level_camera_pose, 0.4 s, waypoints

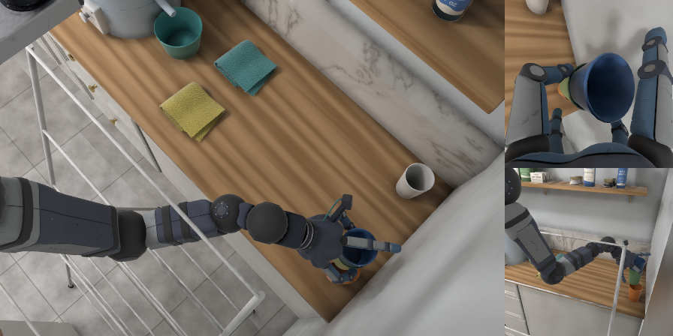R 224 944 150, 73 68 -8, -11 0 -99, 65, tips 0 -41 146, 99 0 141, 0 40 146, -90 0 145. Base. Camera 1150, 2 94 33, 100 -2 0
R556736287573568492489500401065t500500500i500500500m500500500r500500500 B500500500

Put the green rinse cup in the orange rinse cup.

R557738283572569491488500401050t500509498m500486497
